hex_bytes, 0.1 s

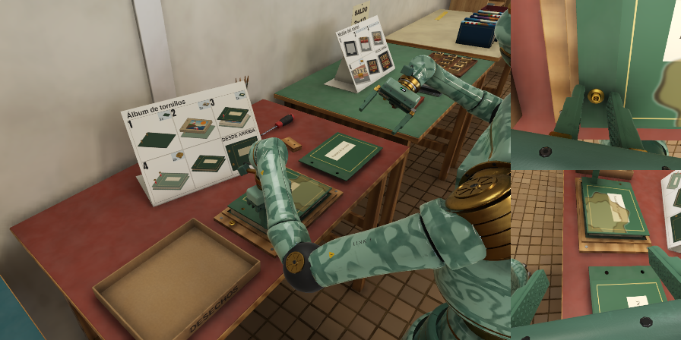R 358 525 1011, -69 55 -48, -71 -37 59, 110. L 16 679 736, 1 100 0, 80 0 60, 26. Base. Camera 1554, -2 57 82, 100 3 0

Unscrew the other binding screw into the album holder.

800800800800800800000802800808802812AB4C4A800800800
